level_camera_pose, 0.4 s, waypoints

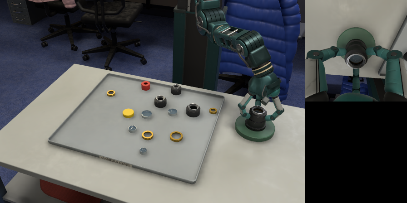R 335 690 842, 0 100 0, -72 0 69, 53, tips 0 -35 144, 31 18 146, -29 17 141. Base. Camera 755, -1 60 80, 100 1 0
R584672460500600500428500569053t500500500i500500500m500500500 B500500500

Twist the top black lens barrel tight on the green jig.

R584673460500600500402500480054t500500501i501501501m499501501
